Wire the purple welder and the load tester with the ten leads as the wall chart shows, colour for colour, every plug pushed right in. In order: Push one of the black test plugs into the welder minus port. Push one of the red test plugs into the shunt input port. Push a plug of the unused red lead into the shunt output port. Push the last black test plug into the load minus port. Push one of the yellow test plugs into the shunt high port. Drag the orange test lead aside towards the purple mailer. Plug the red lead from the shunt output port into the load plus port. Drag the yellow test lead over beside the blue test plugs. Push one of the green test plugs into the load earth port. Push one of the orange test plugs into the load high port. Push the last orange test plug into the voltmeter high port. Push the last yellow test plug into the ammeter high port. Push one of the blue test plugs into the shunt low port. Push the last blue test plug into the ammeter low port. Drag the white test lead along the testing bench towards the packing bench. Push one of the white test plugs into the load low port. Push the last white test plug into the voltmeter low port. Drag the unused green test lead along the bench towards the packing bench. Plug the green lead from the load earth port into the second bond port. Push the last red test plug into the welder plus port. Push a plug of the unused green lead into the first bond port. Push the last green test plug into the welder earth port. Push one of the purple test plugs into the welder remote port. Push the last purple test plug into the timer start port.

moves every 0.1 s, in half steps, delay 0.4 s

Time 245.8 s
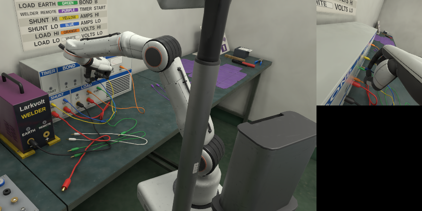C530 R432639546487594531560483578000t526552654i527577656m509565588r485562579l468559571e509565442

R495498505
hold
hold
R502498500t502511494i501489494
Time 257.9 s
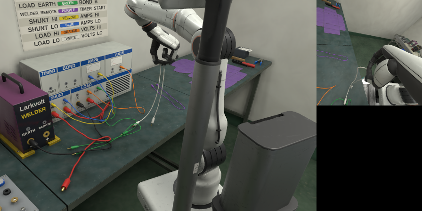C530 R515605522499600506599500516000t525559655i528575657m509564589r485561579l469560572e544551425

hold
R502502502
R511512512
R522524524
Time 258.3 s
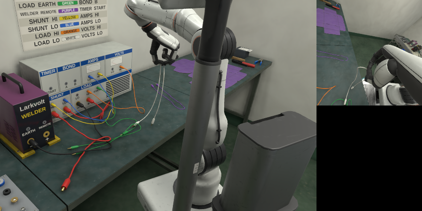C530 R515605522499600507599500516000t525559655i528575657m509564589r485561579l469560572e544551424

R528534533
R530538536
R533542538
R536544541
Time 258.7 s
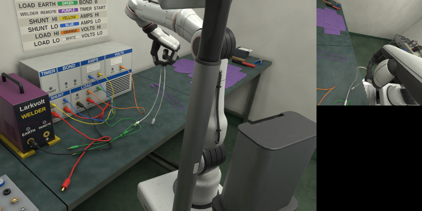C530 R517607524499600507599500516000t525559655i528575657m509564589r485561579l469560572e544551425

R539550547
R541554548
R542558550
R544558554
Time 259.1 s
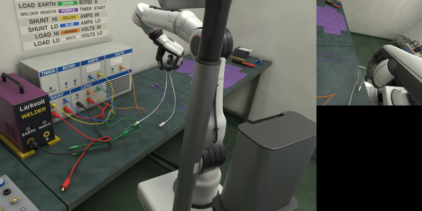C530 R523616532499600506599500516000t525559655i528575657m509564589r485561579l469560572e543551428

R545562556
R547562555
R547564555
R547564555
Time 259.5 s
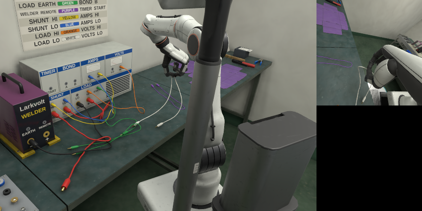C530 R532628543499600506599500516000t525559655i528575657m509564589r485561579l469560572e542552434

R547566557
R547562555
R549564555
R547562555
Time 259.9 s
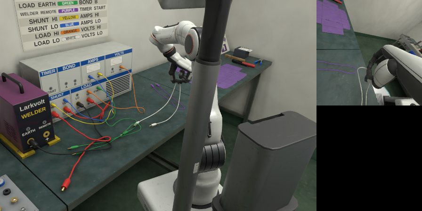C530 R541642556499600506599500516000t525559655i528575657m509564589r485561579l469560572e541555444

R547558555
R546556553
R544554552
R542552550
